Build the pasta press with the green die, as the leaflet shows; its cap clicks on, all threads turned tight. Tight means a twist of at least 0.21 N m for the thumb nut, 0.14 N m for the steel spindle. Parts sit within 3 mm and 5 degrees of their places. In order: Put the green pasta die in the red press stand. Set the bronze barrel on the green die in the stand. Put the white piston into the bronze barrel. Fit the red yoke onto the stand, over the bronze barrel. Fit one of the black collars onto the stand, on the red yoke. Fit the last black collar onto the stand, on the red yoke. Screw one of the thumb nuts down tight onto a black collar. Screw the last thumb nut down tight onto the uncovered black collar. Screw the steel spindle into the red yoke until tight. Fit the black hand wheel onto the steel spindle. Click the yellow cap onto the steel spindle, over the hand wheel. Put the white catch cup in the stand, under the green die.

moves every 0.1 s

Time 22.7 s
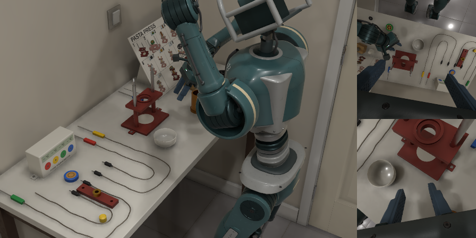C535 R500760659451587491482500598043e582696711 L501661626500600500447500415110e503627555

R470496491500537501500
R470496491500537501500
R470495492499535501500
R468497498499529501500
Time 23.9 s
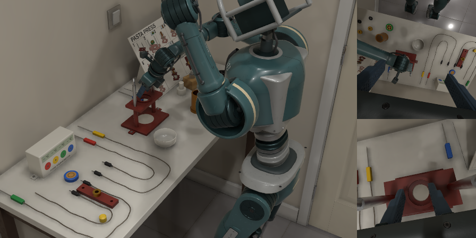C535 R466759664458587526552500585043e547699695 L501661626500600500447500415110e503627554

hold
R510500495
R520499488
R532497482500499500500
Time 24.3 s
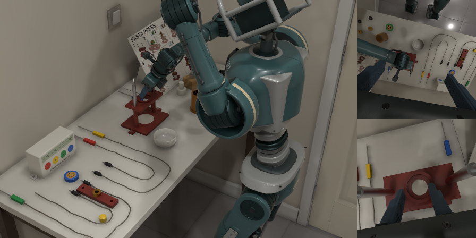C535 R470759661457587526552500585043e548699696 L501661626500600500447500415110e503627554

R540497481500496500525e513496509
R544500489500487500500e528494519
R545503500500477499500 Le500501500
R545506509500470499500
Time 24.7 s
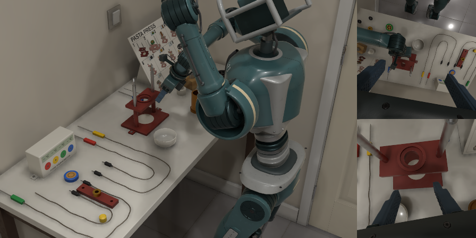C535 R488759656453587518536500593065e559698703 L501662626500600500447500415110e503628555

R542506513500467499500
R541508514500467499500
R540506515500467499500
R541507514500467498500
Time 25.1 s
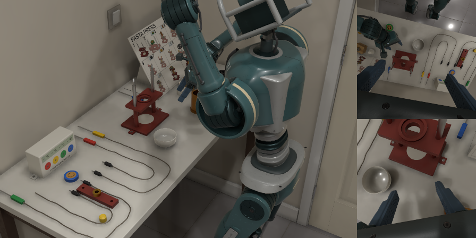C535 R503761661450587498496500600068e588696712 L501661626500600500447500415110e503627554

R541507514500467498500
R540506514500468499500
R540506514500468500500
R542506514500467499500
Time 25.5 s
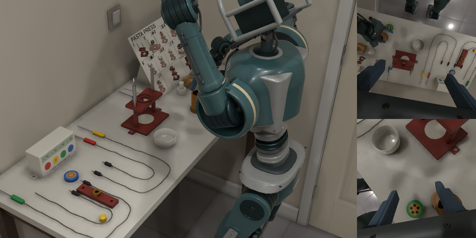C535 R522763668458587474447500585068e612696710 L501661626500600500447500415110e503627554

R543506514500466499500
R542506514499467500500
R540506514499469500500
R532505511500475499500
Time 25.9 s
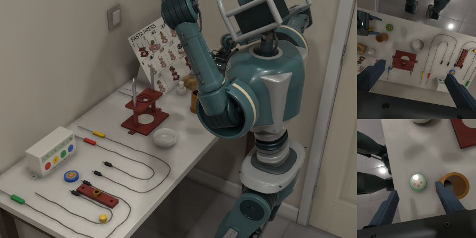C535 R538766673471586459418500557068e626697705 L501661626500600500447500415110e503627554

R522504508500482499500
R512503504500489500500
R505501501
hold
